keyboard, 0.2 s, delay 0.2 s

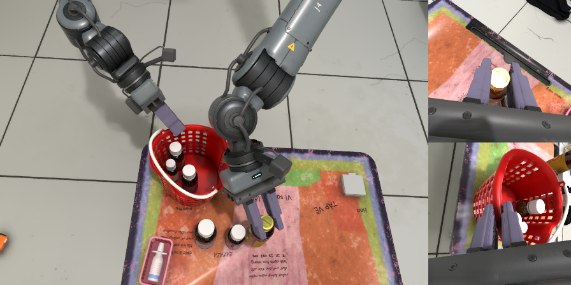R -51 608 361, 62 66 -43, 21 -67 -71, 13. L 125 564 135, 36 63 -69, -89 0 -46, 25. Camera 982, 5 88 47, 100 -5 0

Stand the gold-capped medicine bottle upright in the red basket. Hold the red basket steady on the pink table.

R> x4 L> a16 r36 w20 e7 x4
